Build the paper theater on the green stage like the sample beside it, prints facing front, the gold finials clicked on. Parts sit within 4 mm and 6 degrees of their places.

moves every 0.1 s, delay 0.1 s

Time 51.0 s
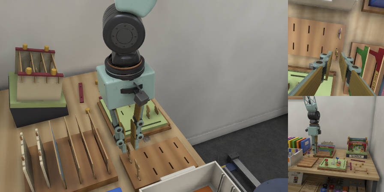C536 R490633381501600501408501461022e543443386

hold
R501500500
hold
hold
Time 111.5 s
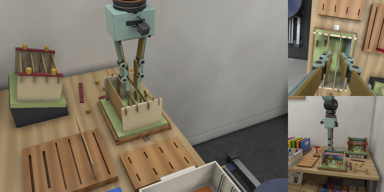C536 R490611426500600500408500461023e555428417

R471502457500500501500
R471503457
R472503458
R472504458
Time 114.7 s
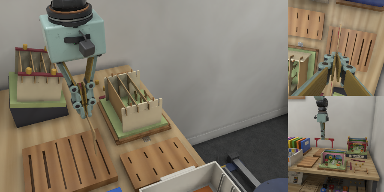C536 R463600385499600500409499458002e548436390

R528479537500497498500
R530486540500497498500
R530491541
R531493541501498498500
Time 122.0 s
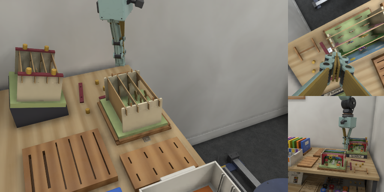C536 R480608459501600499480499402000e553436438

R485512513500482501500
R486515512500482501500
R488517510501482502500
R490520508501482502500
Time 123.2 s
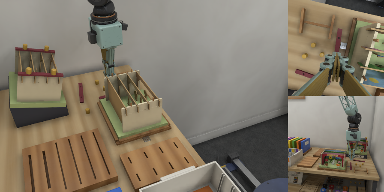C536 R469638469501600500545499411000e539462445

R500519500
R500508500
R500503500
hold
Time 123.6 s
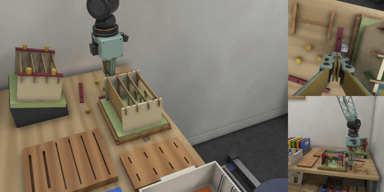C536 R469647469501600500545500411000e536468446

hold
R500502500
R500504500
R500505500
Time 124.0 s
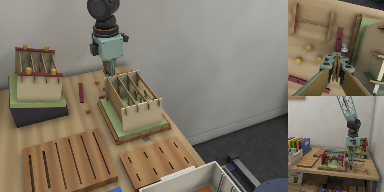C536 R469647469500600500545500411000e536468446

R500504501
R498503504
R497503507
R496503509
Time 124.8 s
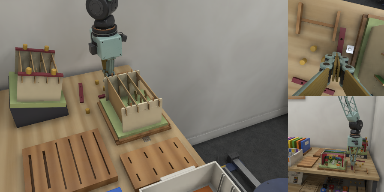C536 R467648472501600499545499411000e536471449

R502491496
R502494496
R502498496
hold
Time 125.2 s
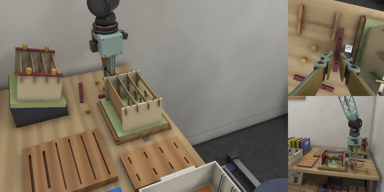C536 R468645471499600500545500411025e537467448

R500500499
hold
hold
R499504499
R499508499500501500500
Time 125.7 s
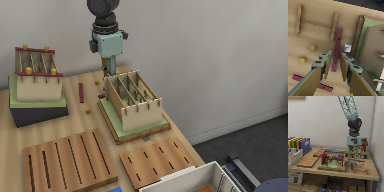C536 R468645471500600500545500411026e537467447

R499510499
R500507500
R500504500500500500500
hold
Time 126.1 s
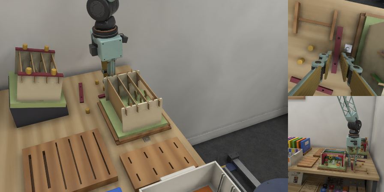C536 R467648471500600500544500410026e535470447

hold
R500500500500500500490
R500500500500500500490
R500500500500500500490
R500500500500500500490
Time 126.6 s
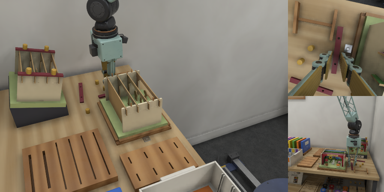C536 R467649471500600500544500410019e535470447

R500500500500500500484
hold
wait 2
R500499500
R500493500
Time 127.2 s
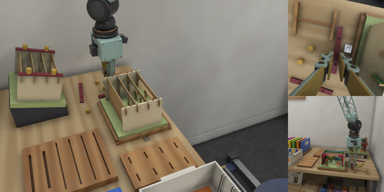C536 R467649471500600500544500410015e535470447

R500485500
R500476500
R500469500
R500461499499501499500
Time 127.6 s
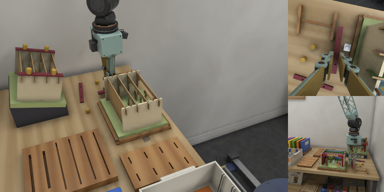C536 R467643471499600500544501410015e537465447

R501455498499502499500
R504453496500502499500
R507455492500502499500
R510463487
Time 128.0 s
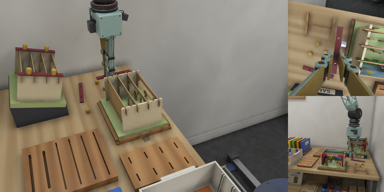C536 R468624470499600500542501409015e544452444

R514472483499502498500
R514483482
R512492484
R507503490500501499500
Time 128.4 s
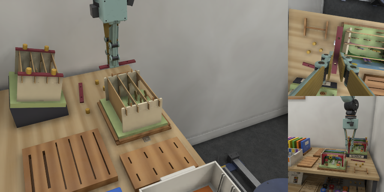C536 R474611463499600500540501408015e551439439

R503508496
R501507499499500499500
hold
hold
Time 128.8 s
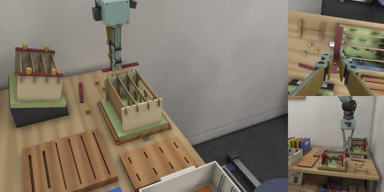C536 R476613460500600500539500408015e550439438

hold
hold
R501500498
R502500496
R502500494
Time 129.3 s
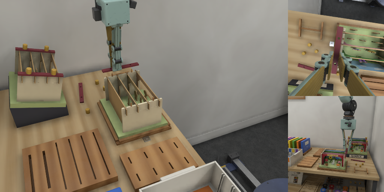C536 R476613460500600500539499408015e550439438

R502500494
R502501495
R502501496500500500500
R502502497
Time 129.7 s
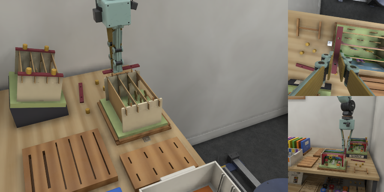C536 R477613457500600500539500408015e550439436

R501503498
R500505500
R500505500
R500505500
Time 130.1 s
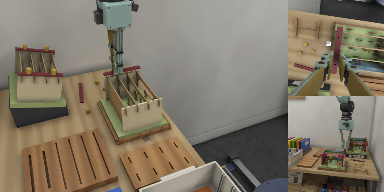C536 R477614457500600500539500408015e550439436

R500505500
R500506500500500501510
R500504500500500500507
hold
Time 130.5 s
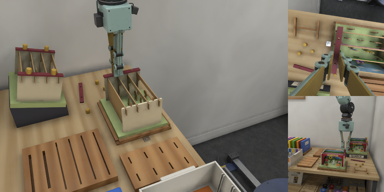C536 R477616457500600500539500408015e549440436

hold
hold
hold
R500499500
R500489500500499500500
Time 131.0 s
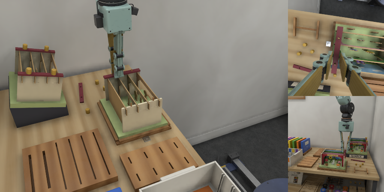C536 R477617457500600500539500408022e549441436

R498479501500497500512
R492477504500491500500
R483484507500485500500
R477497509500482500500
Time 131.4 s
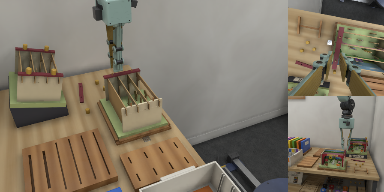C536 R476610457500600500545500411024e551437436

R474506510500481500500
R474511511500481500500
R474513511500481501500
R475514510500481501500
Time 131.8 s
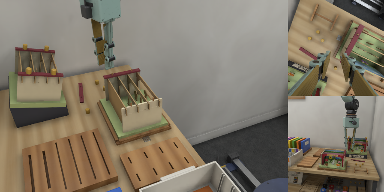C536 R465610461501600500568499427034e547445438

R476515510501481501500
R476516509501482502500
R476515509500482502500
R476517510500481502500
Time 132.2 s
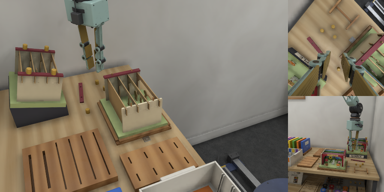C536 R455617466502600500586498449034e540456440

R478519509501481502500
R479520508501482502500
R480522507500482502500
R483525507500481502500
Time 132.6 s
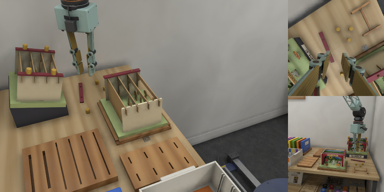C536 R445624470501600500597499476034e534469443

R485525506501481502500
R488527504501482502500
R491529503500482502500
R496527502500485501500
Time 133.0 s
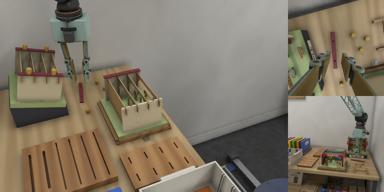C536 R438635472501600500600499505034e529483444

R498521501501489501500
R499512500501494502500
hold
R500500500500500501500
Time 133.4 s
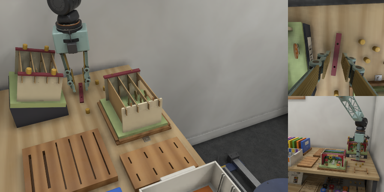C536 R437644473501600500597499522034e527490445

hold
hold
R501505500
R501509500
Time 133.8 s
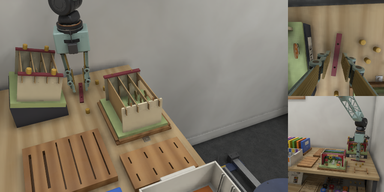C536 R436645473500600500597500522034e527490445

R501511500
R500508499
R500505500
R500502500
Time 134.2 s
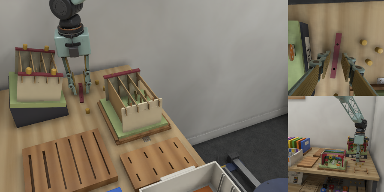C536 R437648473500600500597500522034e527493445

hold
R500501500500500500490
R500501500500500500490
R500501500500500500490
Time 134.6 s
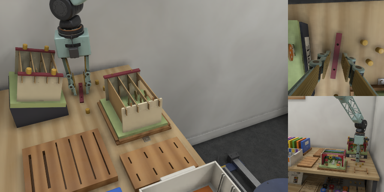C536 R437649473500600500597500522029e527493445

R500501500500500500476
hold
hold
hold
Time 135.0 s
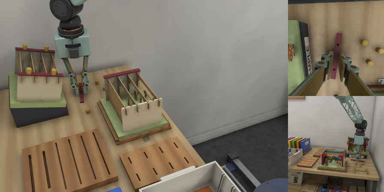C536 R437649473500600500597500522015e527493445

hold
R499495500
R499488500
R500477500
R501468500
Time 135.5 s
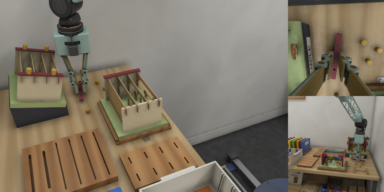C536 R437645473500600500597500522015e527491445

R502459498500504499500
R504455496499511499500
R510457491499516499500
R518461484500518499500
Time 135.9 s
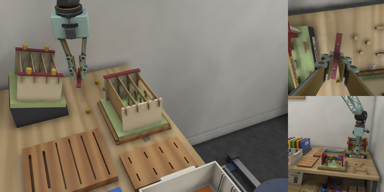C536 R438628472499600500599501511015e531478444

R524468478500519498500
R529474474500519498500
R532481472499518498500
R534485470499518498500
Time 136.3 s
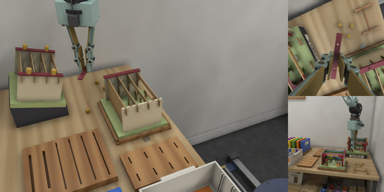C536 R449615462498600501598502483015e538458438

R534488469499519498500
R534490469499519498500
R534490470499519498500
R534490469498519498500
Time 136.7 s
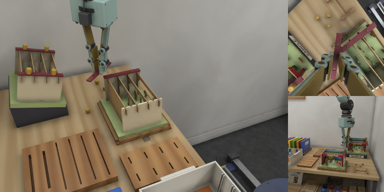C536 R464609448498600501590503456015e546442430

R535490469498518497500
R535490469499518497500
R534490469499519498500
R535492469499519498500
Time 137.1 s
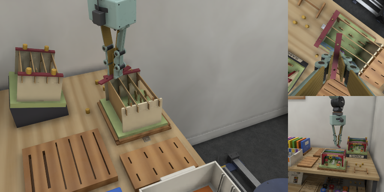C536 R479605435498600501573502432015e554430422

R535496469499518498500
R533503470499518498500
R528511475499517498500
R520518483499514498500
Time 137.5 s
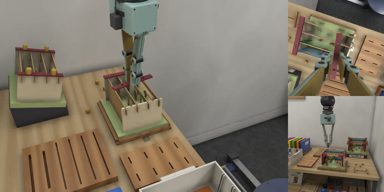C536 R494604422499600501551502414015e560422414

R511520490498510498500
R504518496499506499500
R501511499499503500500
R500505500
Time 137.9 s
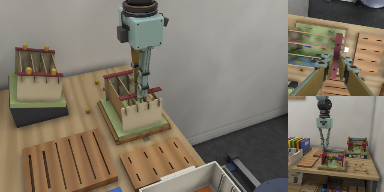C536 R498611418500600500540500408015e557425412

hold
hold
hold
R500500498
R501501496
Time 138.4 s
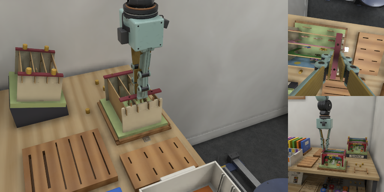C536 R498612418500600500539500408015e556425412

R502501495
R502501495
R502500495
R502501495
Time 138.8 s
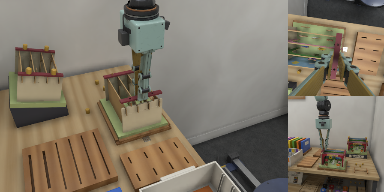C536 R499613416500600500539500408015e556425411

R502502496
R501503498
R501504499
R500505500
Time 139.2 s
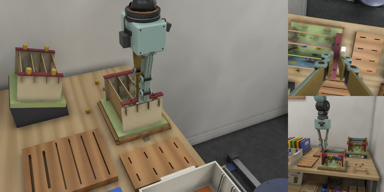C536 R500614415500600500539500408015e556425410

R500505500
R500505500
R500505500
R499504500501500500510
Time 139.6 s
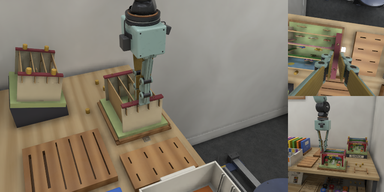C536 R500616414500600500539500408015e555427410

R500502500500500500507
hold
hold
hold
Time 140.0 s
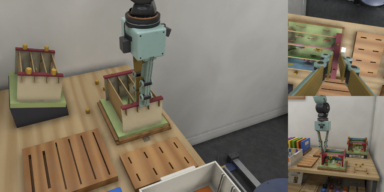C536 R500617414500600500539500408022e554428410

hold
hold
hold
R499489500
R498479501500500500510
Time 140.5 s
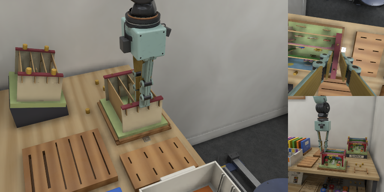C536 R500617414500600500539500408022e554428410

R492476504
R484483509
R473494515
R464503519
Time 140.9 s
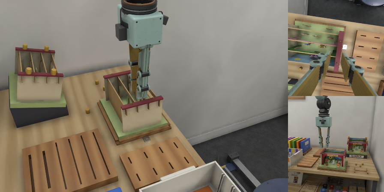C536 R496608416500600500539500408032e558423411

R458512521
R457516522
R457518523
R457520523
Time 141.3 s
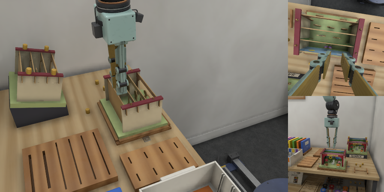C536 R479612425502600499539499408032e550434416

R458522522
R459524521
R462530520
R467535518
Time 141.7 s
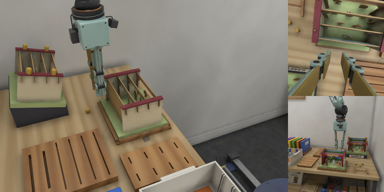C536 R461621435502600499539498408032e539450422

R475538513
R484537508
R492531504
R497523501
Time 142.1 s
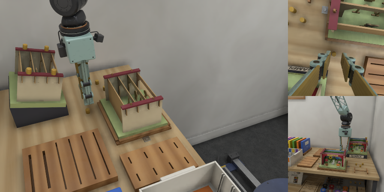C536 R450636441502600499539498408032e531469426

R499512500
hold
hold
hold
